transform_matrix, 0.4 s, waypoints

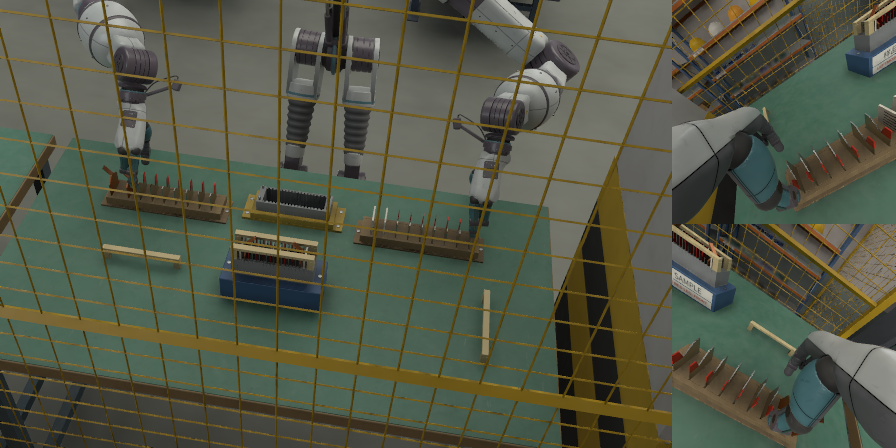R 628 -386 109, 0 0 -100, 100 -1 0, 43, tips 22 15 153, 21 101 154, 8 55 93. L 634 430 108, 0 0 -100, -100 1 0, 43, tips 22 -14 153, 21 -101 154, 9 -55 93. Base. Camera 2002 209 1420, -70 -5 -71, -14 99 6
right matrix: 0.014 1.000 0.004 0.628 1.000 -0.014 0.001 -0.386 0.001 0.004 -1.000 0.109; gripper: 0.043; thumb: 0.022 0.015 0.153; index: 0.021 0.101 0.154; middle: 0.008 0.055 0.093
left matrix: -0.009 -1.000 0.003 0.634 -1.000 0.009 -0.004 0.430 0.004 -0.003 -1.000 0.108; gripper: 0.043; thumb: 0.022 -0.014 0.153; index: 0.021 -0.101 0.154; middle: 0.009 -0.055 0.093
base: 0.000 0.000 0.000

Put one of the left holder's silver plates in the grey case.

right matrix: 0.022 1.000 0.008 0.625 1.000 -0.022 -0.007 -0.387 -0.006 0.008 -1.000 0.068; gripper: 0.042; thumb: 0.021 0.014 0.153; middle: 0.009 0.055 0.093
left matrix: -0.009 -1.000 0.003 0.636 -1.000 0.009 -0.004 0.435 0.004 -0.003 -1.000 0.068; middle: 0.009 -0.055 0.092
